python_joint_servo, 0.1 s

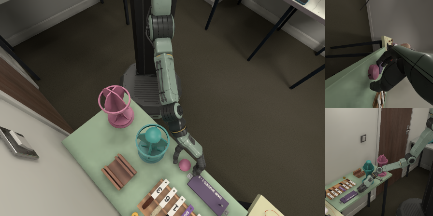R joints -8 21 56 41 -27 -102, 760 147 29, 64 -19 -74, 37 93 9, 71, tips 20 11 149, 27 101 150, 5 101 150, -16 102 145. Torso joints 727. Base. Camera 832 -22 824, -39 8 -92, 2 100 8
arm.servo_j([-0.137, 0.370, 0.969, 0.720, -0.479, -1.779])
arm.gripper.move(0.071)
arm.move_thumb(0.020, 0.011, 0.149)
arm.move_index(0.027, 0.101, 0.150)
arm.move_middle(0.005, 0.101, 0.150)
arm.move_ring(-0.016, 0.102, 0.145)
torso.move(0.727)
base.move(0.000, 0.000, 0.000)

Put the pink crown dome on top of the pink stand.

arm.servo_j([-0.137, 0.380, 0.931, 0.759, -0.459, -1.822])
arm.gripper.move(0.066)
arm.move_thumb(0.020, 0.015, 0.149)
arm.move_index(0.027, 0.097, 0.150)
arm.move_middle(0.005, 0.097, 0.150)
arm.move_ring(-0.016, 0.098, 0.145)
